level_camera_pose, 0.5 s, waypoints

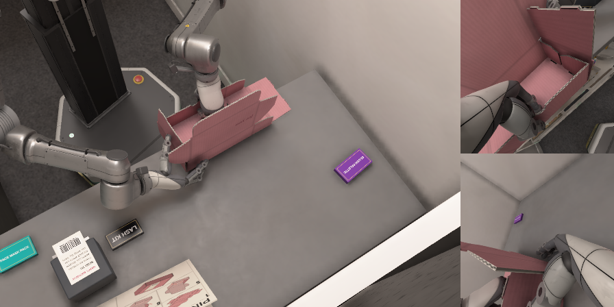R -57 1223 526, 38 16 91, 74 53 -40, 104, tips 8 -13 132, 25 110 136, 6 110 135, -11 111 131. L -21 1284 696, -16 95 27, -40 -31 86, 0, tips 17 -40 134, 26 -55 134, 6 -53 132, -11 -50 129. Base. Camera 2170, 5 92 39, 100 -5 0
R486806381538516591574553460104t500500500i500500500m500500500r500500500 L495821424484595527460469586000t500500500i500500500m500500500r500500500 B500500500

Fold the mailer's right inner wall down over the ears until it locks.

R487806384551520584569549446100t501508503r500499500 L495821424484595527460468586000t504466483i495516492m500506497
